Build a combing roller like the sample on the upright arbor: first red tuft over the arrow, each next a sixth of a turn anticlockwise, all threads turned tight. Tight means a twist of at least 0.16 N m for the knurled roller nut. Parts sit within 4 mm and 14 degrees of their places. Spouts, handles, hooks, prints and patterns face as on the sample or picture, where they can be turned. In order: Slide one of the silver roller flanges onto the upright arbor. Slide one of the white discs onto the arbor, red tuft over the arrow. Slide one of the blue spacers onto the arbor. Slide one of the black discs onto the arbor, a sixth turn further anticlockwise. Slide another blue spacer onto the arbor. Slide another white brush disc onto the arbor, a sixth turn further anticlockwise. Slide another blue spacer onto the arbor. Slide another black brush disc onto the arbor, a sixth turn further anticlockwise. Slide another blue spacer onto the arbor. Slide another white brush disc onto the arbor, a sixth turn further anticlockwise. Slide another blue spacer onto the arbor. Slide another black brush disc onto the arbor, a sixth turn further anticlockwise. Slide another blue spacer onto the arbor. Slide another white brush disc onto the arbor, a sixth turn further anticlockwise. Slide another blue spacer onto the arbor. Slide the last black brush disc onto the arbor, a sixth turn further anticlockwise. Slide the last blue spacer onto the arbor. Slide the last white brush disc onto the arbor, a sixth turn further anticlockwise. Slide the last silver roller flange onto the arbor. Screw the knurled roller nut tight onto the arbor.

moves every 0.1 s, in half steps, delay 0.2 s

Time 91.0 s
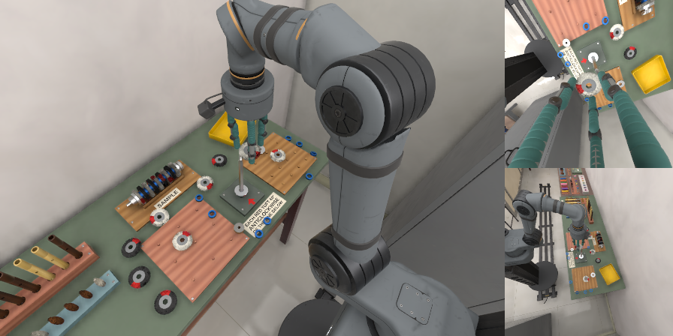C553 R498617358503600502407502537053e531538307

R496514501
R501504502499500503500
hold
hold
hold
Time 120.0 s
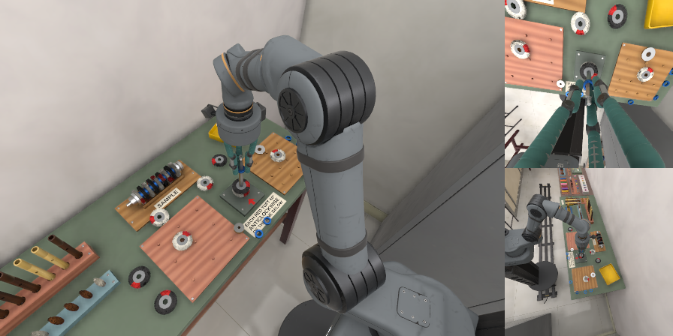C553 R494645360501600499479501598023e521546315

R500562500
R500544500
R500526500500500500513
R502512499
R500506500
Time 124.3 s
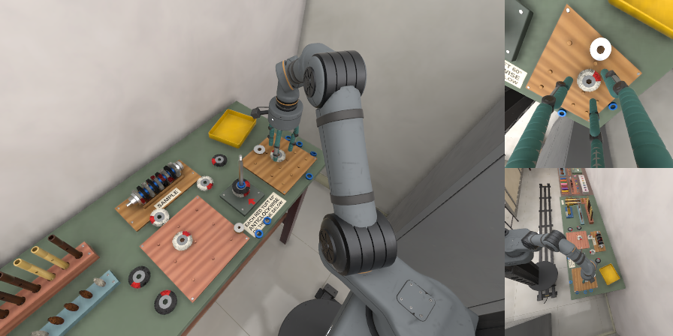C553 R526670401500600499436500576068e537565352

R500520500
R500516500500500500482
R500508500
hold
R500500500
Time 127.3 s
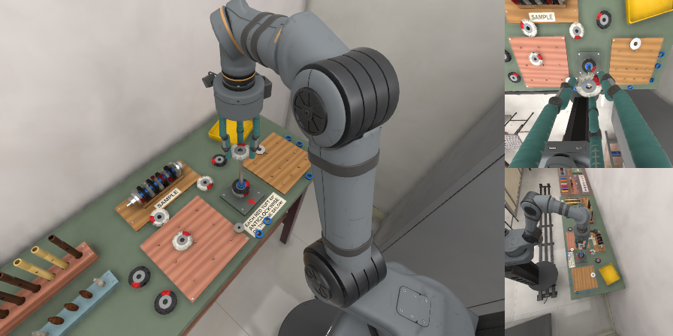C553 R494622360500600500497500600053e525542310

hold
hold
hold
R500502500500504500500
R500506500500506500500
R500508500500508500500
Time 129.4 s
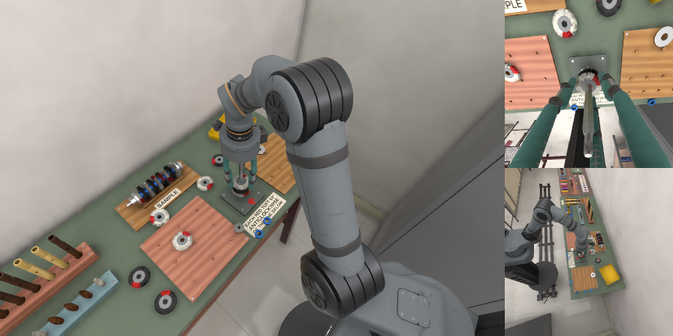C553 R494657360501600499504501600053e518550319

hold
hold
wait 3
R500482500
R500460500
R500430500
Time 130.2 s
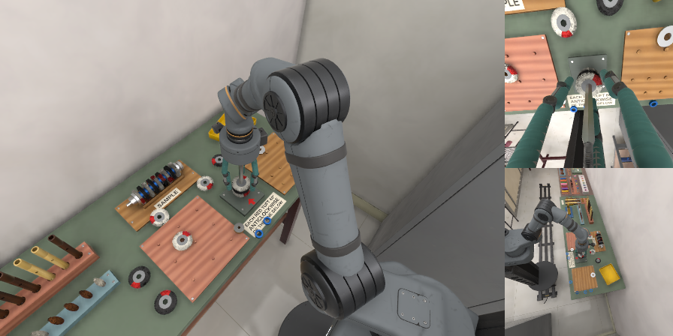C553 R494658360501600499504501600065e518549318

R502410499500500500473
R500404500
R501416497
R511448488500496500500
R521484474500492500500
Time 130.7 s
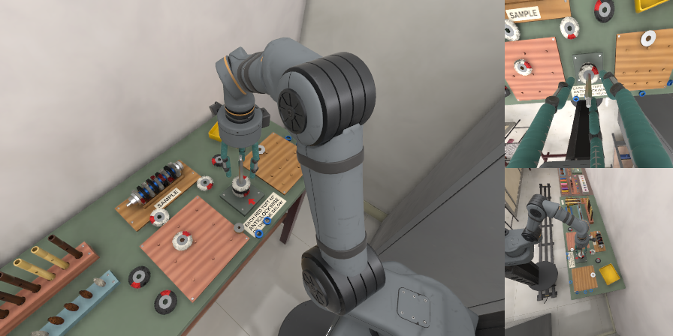C553 R494637360500600500504500600053e523543312

R537524457497488499500
R548556445499484498500
R551574442500482500500
R549580443500484500500e507496475
R546584448500488500500e499504490
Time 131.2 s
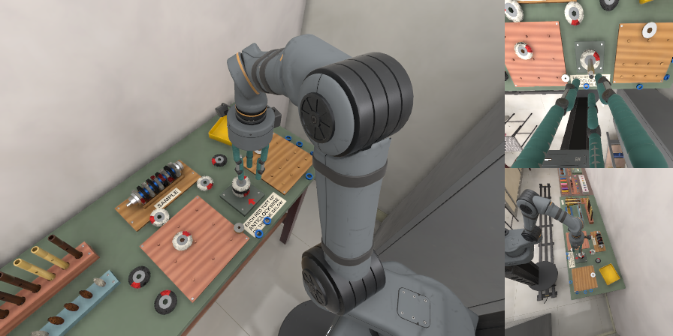C553 R503641350500600500494500600038e528540303

R540586454
R529584466499498498500
R521574479
R510554491
R503534497
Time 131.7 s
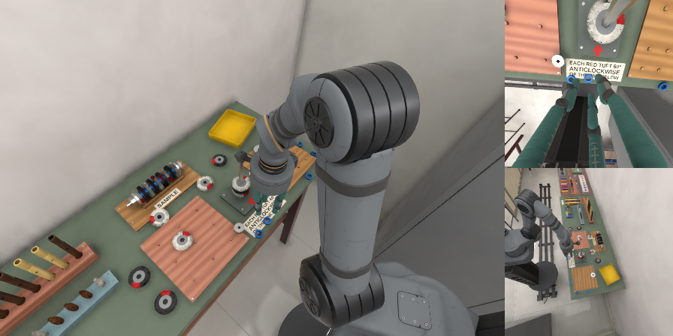C553 R514663338500600499486501599038e526543307

R499514498
hold
R500500500
hold
hold
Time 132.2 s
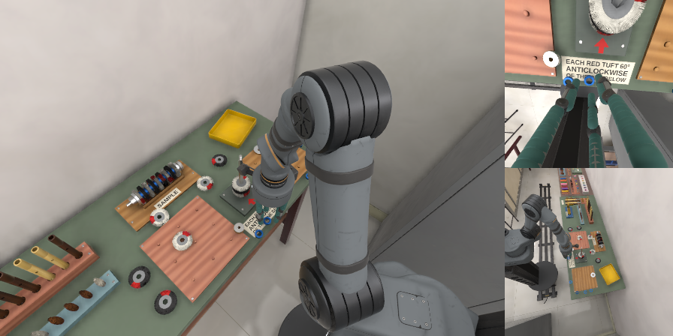C553 R515670337500600500486500599038e525545310

hold
R500508500
R501516502
R500522500
R500522500
R500518500
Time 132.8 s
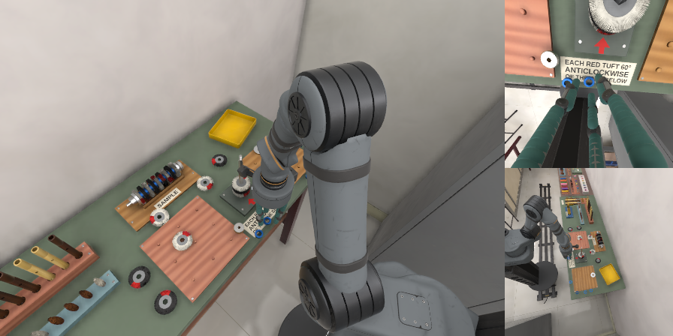C553 R515673338500600499486501599038e524546312

R500514500500500500482
R500510500
hold
hold
hold
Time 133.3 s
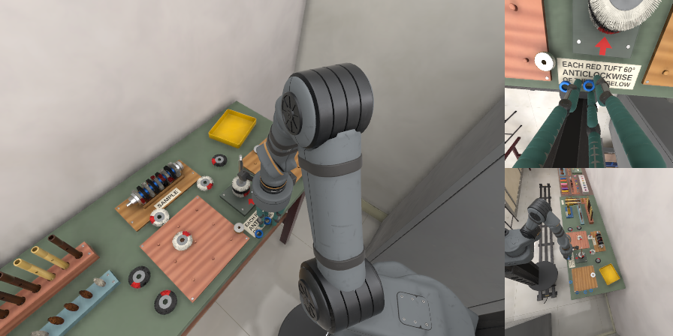C553 R515676337500600499486501599026e523548315

hold
R501486502500500500494
R500468500
R500440500
R500418500500498500500
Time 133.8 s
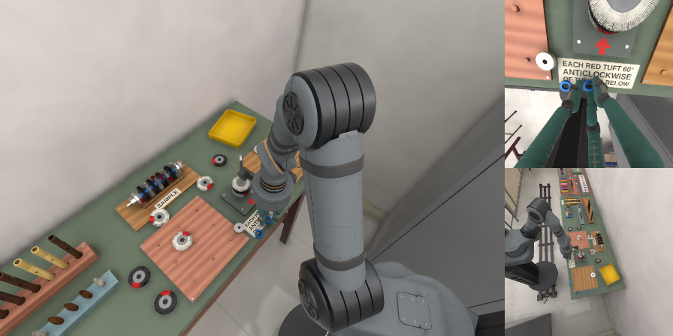C553 R515673338500600500486500599024e524546312

R500404500500494500500
R497400503500486500500
R489402512498476501500
R482404522497470499500
R471410534497466499500
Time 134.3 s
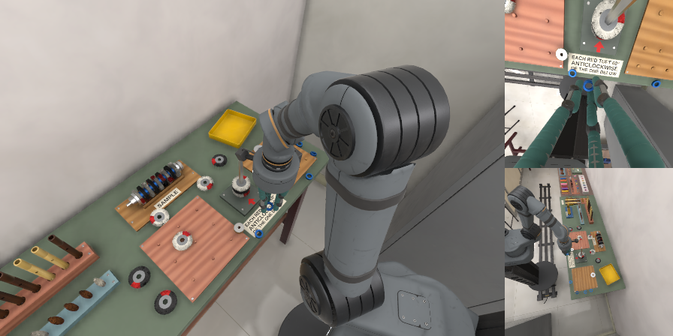C553 R514648338500600501476499597023e531537295

R463416541498464501500
R459422549500464500500
R456426554500466500500
R452434555500468500500
R452448553500468500500
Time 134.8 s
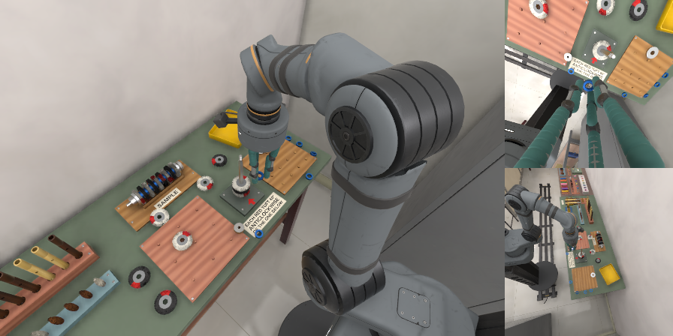C553 R504625349501600500447500585023e531538299

R458476547501472502500
R467502536499478503500
R482516522501486502500
R492520509501492502500
R500514500500496500500
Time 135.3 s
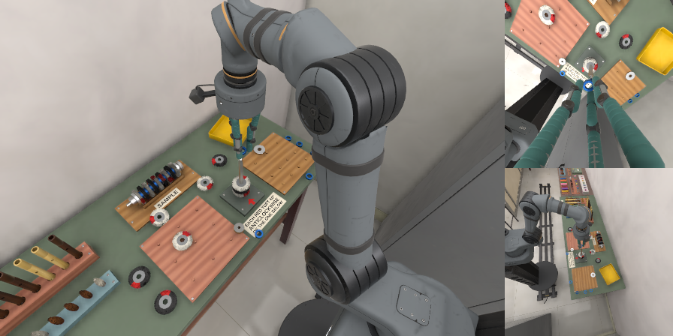C553 R494620360500600499429501571023e526541311

R500504500
hold
hold
hold
R500510500
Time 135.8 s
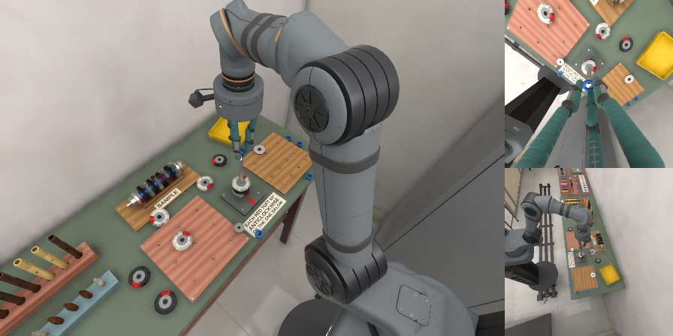C553 R494622360500600499428501570023e525541311

R500522500499500498500
R500532500
R498538501
R500546500
R502556499
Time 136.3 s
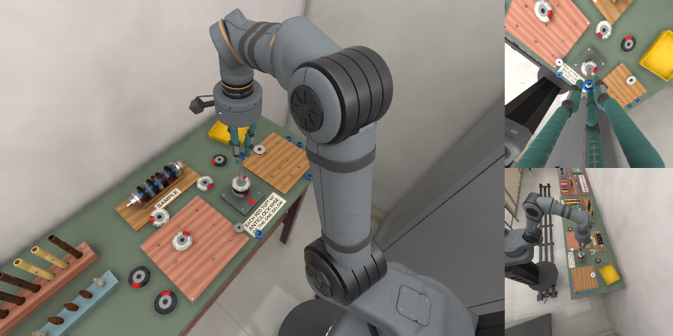C553 R494628360501600499428502570023e524542312

R500570500
R498582501
R500582500
R500572500
R500552500
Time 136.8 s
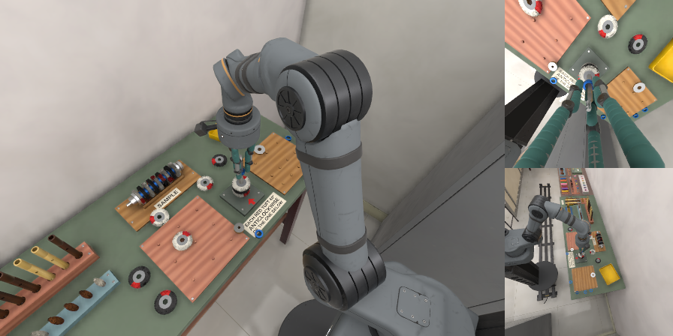C553 R494648360502600499428502570023e520546316

R500532500500500500513
R500516500
hold
hold
hold
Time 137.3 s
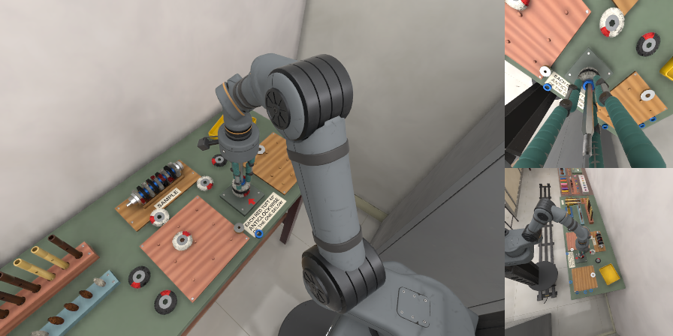C553 R494656360502600498428502570037e518549319

hold
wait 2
R500484500500500500531
R500464500
R500436500
R502414499500500500500
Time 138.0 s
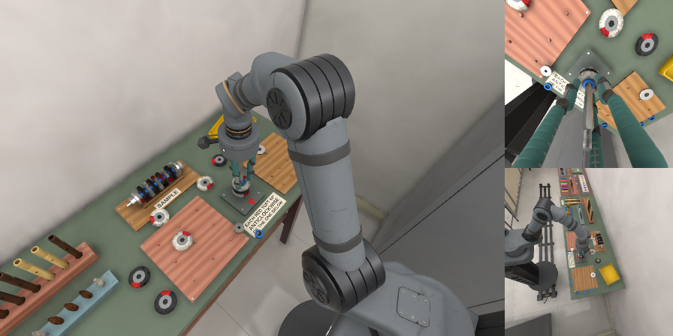C553 R494652360501600499428502570042e519547318

R500408500
R499418503500498500500
R490448520498492501500
R477480541498484501500
R464512564500476500500
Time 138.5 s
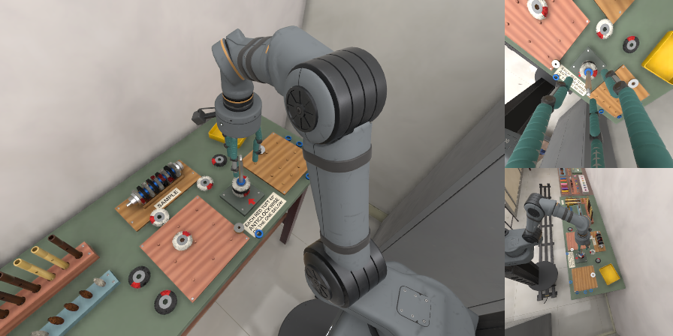C553 R494632361501600500427501569068e523543313

R456534579500470500500
R453548584500468500500
R454558581501468502500
R457566576501468504500
R460572571501468504500
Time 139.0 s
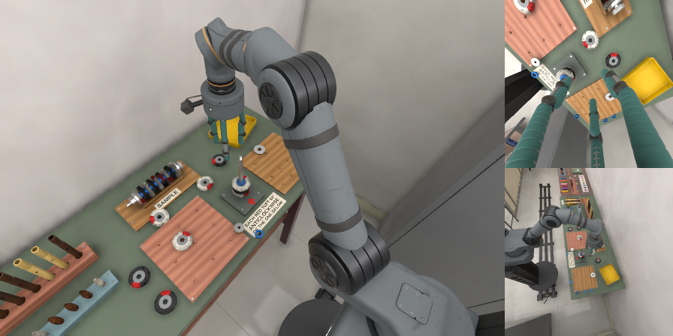C553 R482640381502600499411502546068e515558334

R467582561503468503500
R472588551503468503500
R481584533503472503500
R489574518503476501500
R494554508503484501500
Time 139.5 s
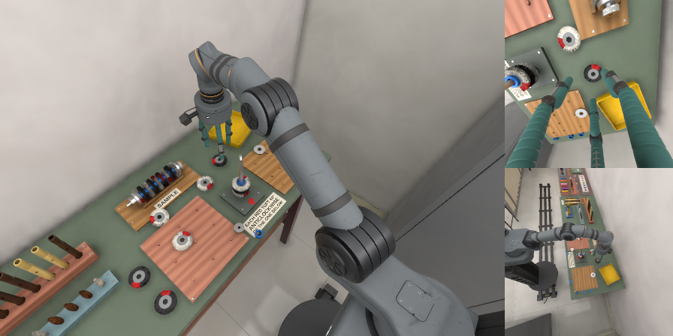C553 R475659394501600499402501521068e509576347

R495532504501490502500
R499514503
R501504502501498502500
hold
hold
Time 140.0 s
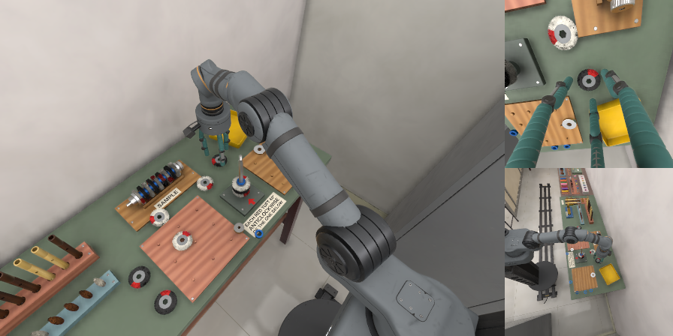C553 R474670396500600499401500511068e508583350

hold
hold
R500510500
R500518500
R500522500
R500522500
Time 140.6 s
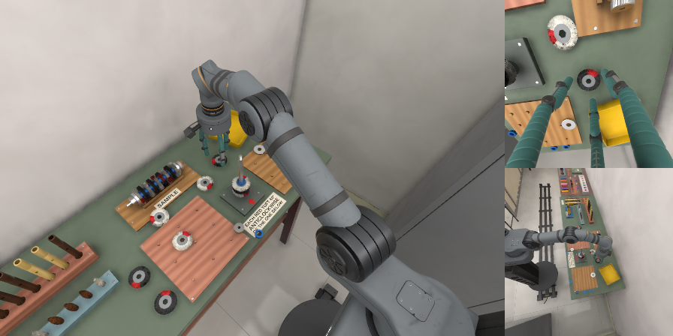C553 R474671396500600499401500510068e508584350

R500520500
R500514500502500499482
R500508500
R500504500
hold
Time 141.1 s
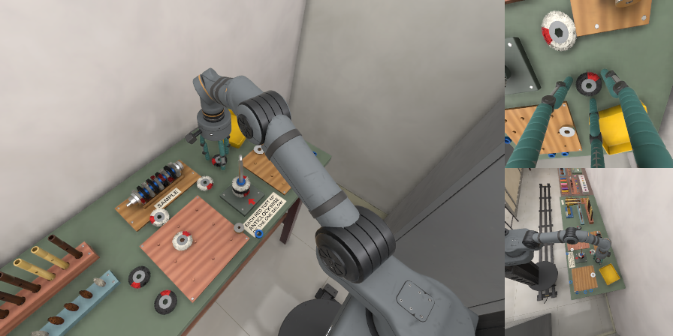C553 R474676396500600500401500510068e507585350

hold
hold
hold
R500500500500500500493
hold
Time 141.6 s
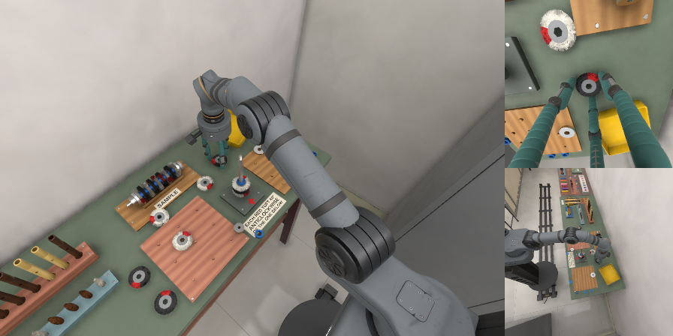C553 R474676396500600500401500510053e507585350

hold
hold
R500486500
R500466500500504500500
R501438497500516500500
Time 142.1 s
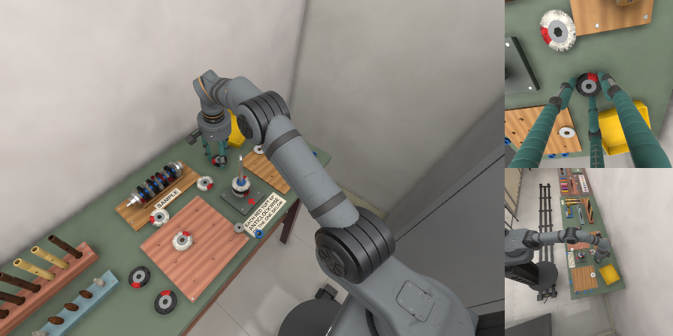C553 R474676396500600500401500510053e507585350

R506418492500526500500
R511406482498532501500
R515406474497536499500
R518408465499536498500
R522410457499536498500
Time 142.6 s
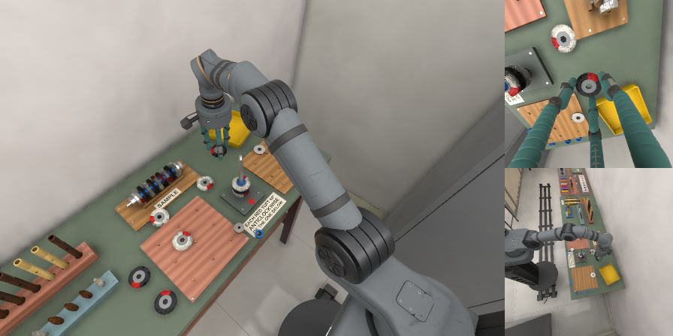C553 R475656394499600500405499530053e510572345

R527412452497534499500
R530418449497534499500
R531422446497536499500
R534424441497536499500
R536428436499536498500
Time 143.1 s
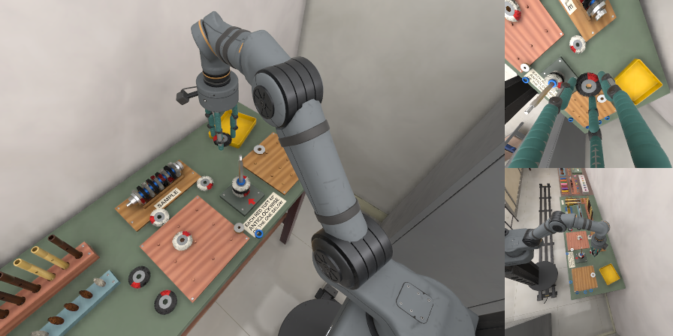C553 R482633382499600501420499559053e517555332

R536434434499534498500
R536448434497532497500
R533468439497528497500
R525504454497524499500
R516532470497520499500
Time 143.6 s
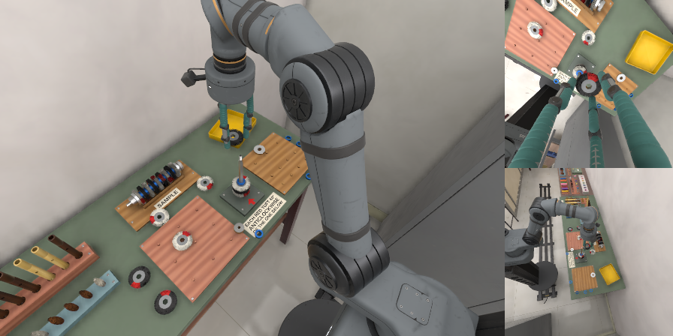C553 R491616365499600501442499582053e525542314

R508536487497516499500
R503528497499510498500
hold
R499504498500502500500
hold
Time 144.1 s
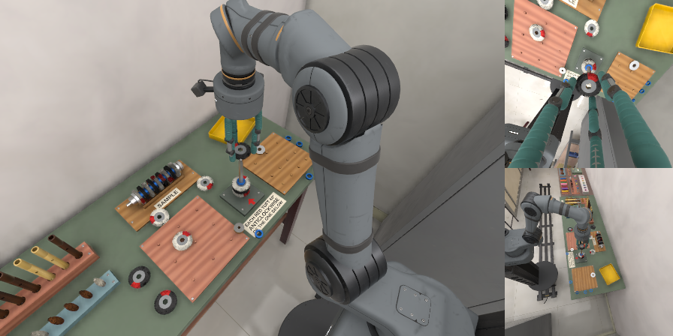C553 R494622360501600499455501589053e525541311

hold
hold
R501508502
R501518502
R500524500
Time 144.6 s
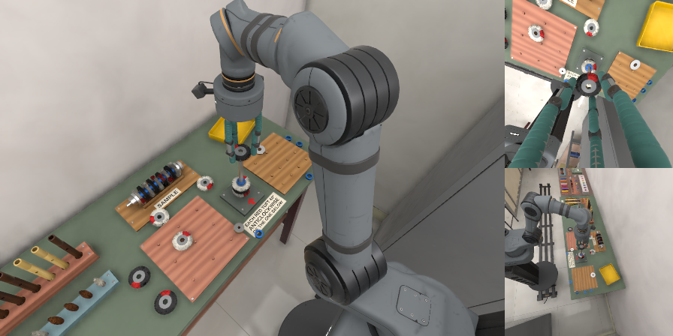C553 R494622360500600500455501589053e525542311

R500526500
R500526500
R500530500
R500540500
R500552500
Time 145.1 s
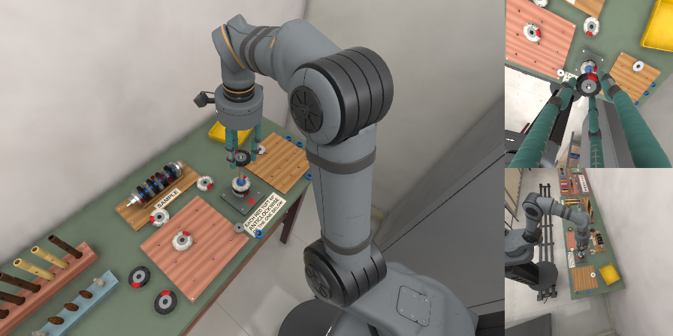C553 R494630360500600499455501589053e524542312

R500564500
R500572500
R500570500
R500560500
R500542500
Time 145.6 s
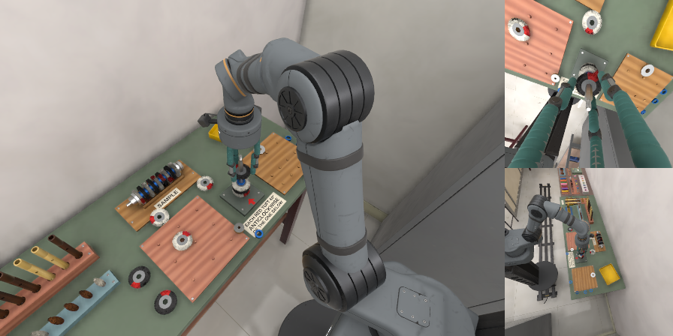C553 R494645360501600499455501589053e521545314

R500526500502500499512
R500512500
R500504500
hold
hold
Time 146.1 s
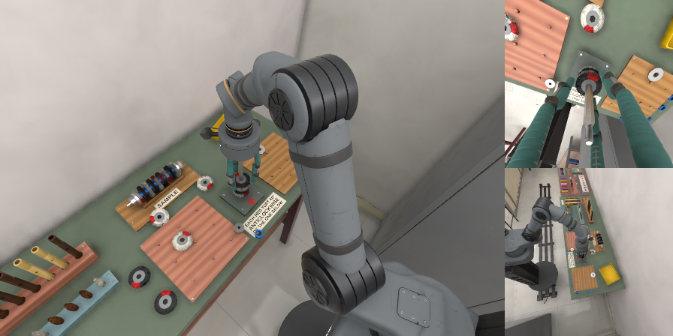C553 R494654360501600500455501589065e519548317

hold
R500484500
R500464500
R500436500
R500414500500498500474
R500400500
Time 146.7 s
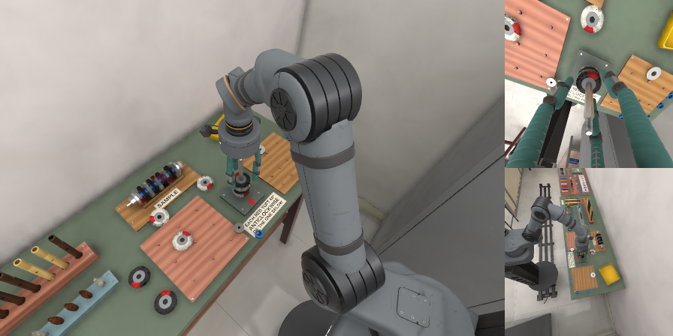C553 R494649360501600500455500590065e521545315

R501398497
R507410483e514486470
R514430466
R524464436
R534498416
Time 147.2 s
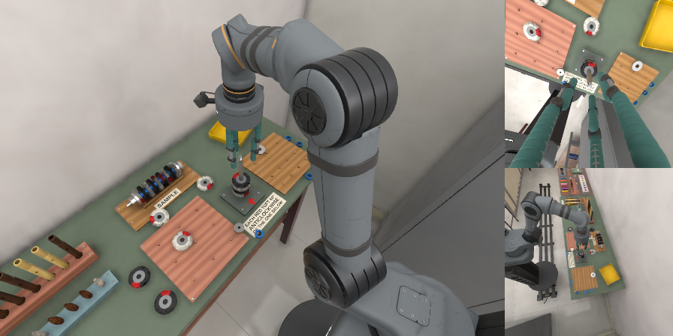C553 R495625359500600501455500589045e525541309

R539528410
R534548416498498501500
R530568428
R525582440
R517592455
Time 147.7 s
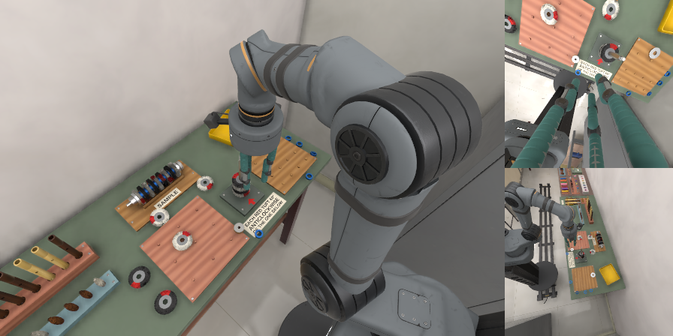C553 R504628337499600501454499589039e533536287

R511598469
R507602483499498498500
R503600491
R501590496
R500574500e466530544
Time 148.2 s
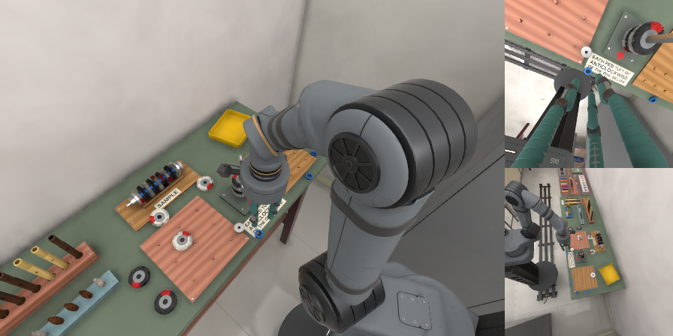C553 R508654327501600499453501588039e527538294

R501550502e476524524
R500530500e487514512
R500514500
hold
hold
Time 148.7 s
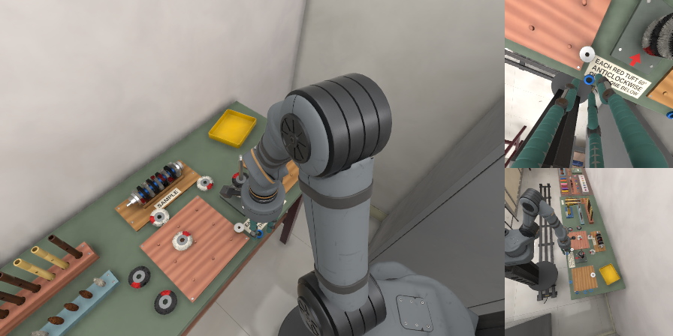C553 R508669327501600499453501588039e521544301

hold
hold
hold
R500508500
R500516500
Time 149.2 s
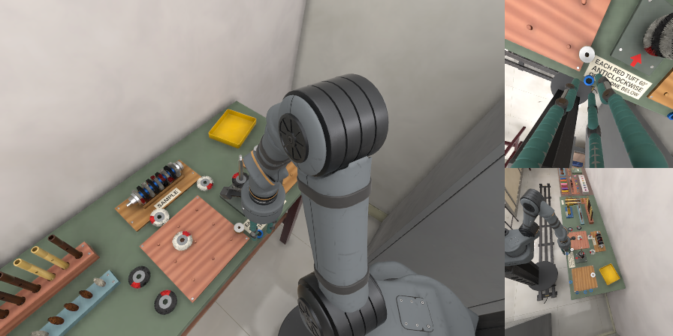C553 R508670327500600500453500588039e521544302

R500522500e492514509
R500522500e492514509
R500518500e493516511
R501514502501500502482
R501510502
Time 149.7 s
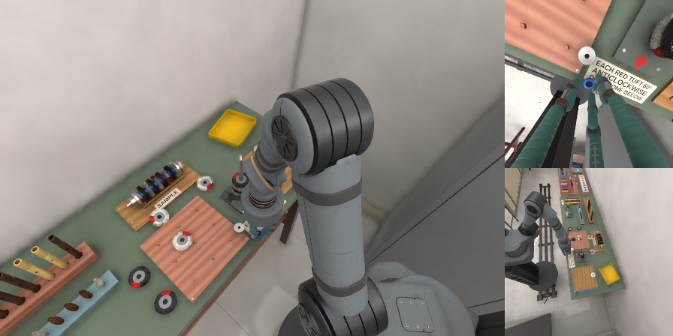C553 R508675327501600500453501588039e519547305

R500504500
hold
hold
R500500500500500500492
hold
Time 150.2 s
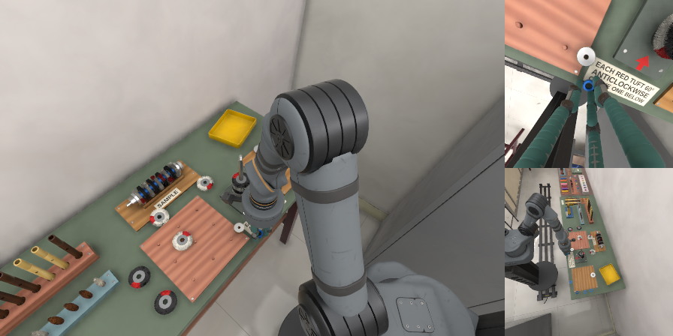C553 R508676327500600500453500588025e519548306

hold
R500482500500500500504
R500460500
R500430500
R497406505
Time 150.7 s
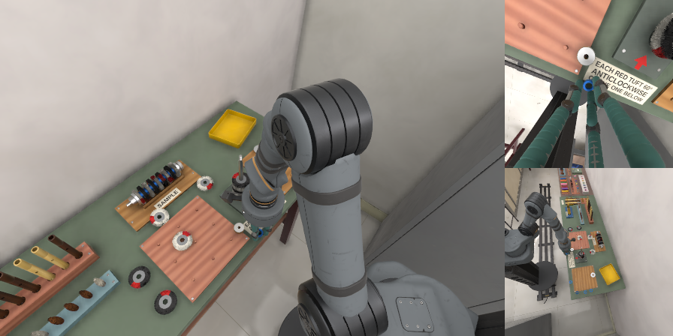C553 R508672327500600500453500588024e520545302

R495394512
R491392519
R489394531
R484398543
R478406555
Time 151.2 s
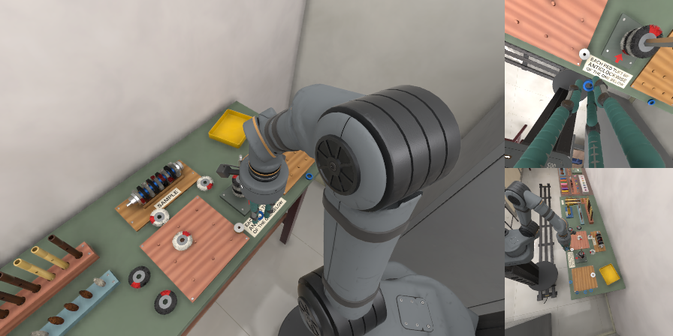C553 R506644331499600501453499588024e529537287

R471414568
R468426579
R466440584
R466458584500500500500
R469478575
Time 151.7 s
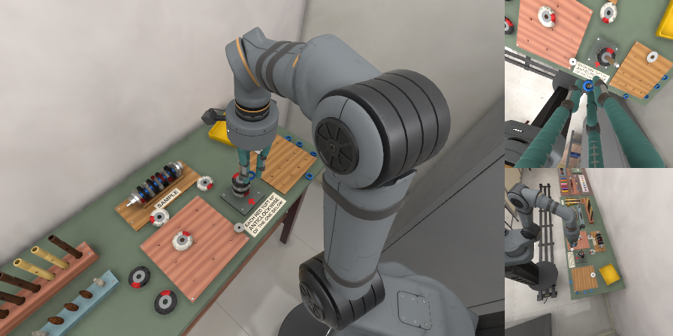C553 R499623349500600500453500588024e527539298

R480502550
R491516524
R496512508
R499504503
hold
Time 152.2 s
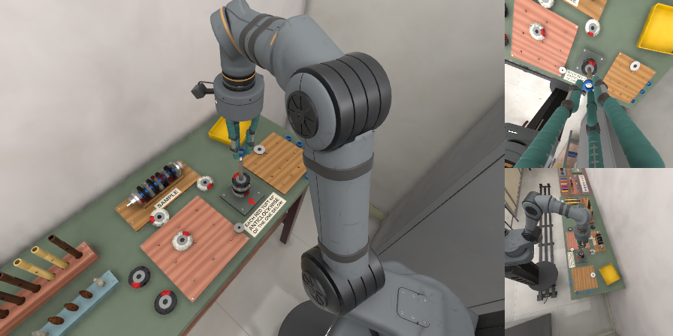C553 R494622360500600500453500588024e523542309

hold
hold
R500506500497500499500
R500512500494500495500
R501522502
R501530502497500497500
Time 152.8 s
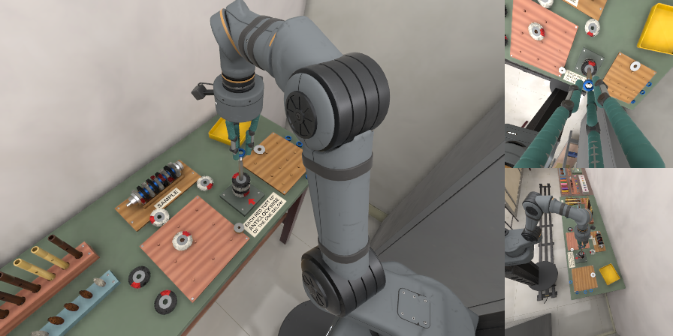C553 R494623360502600498453503588024e522543311

R500536500
R500542500
R500558500
R500572500
R500578500
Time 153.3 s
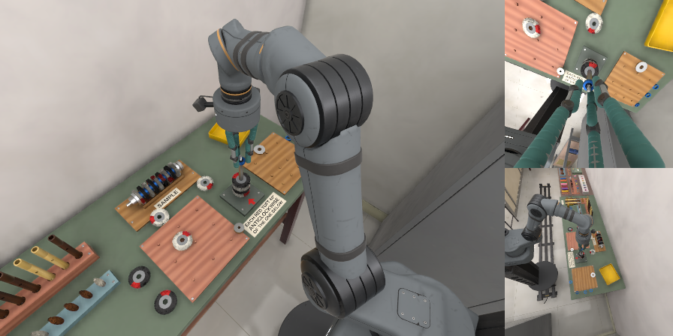C553 R494633360503600496453505588024e521545313

R500574500
R500554500
R500532500503500501512
R500514500
R502506499
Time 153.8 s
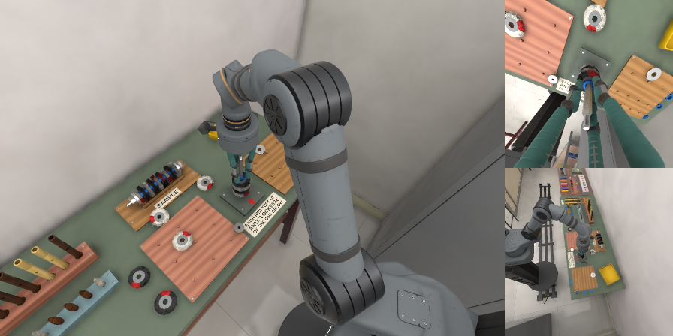C553 R494650360503600496453505588024e517549317

hold
hold
hold
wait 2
R498484501500500500538
R500464500
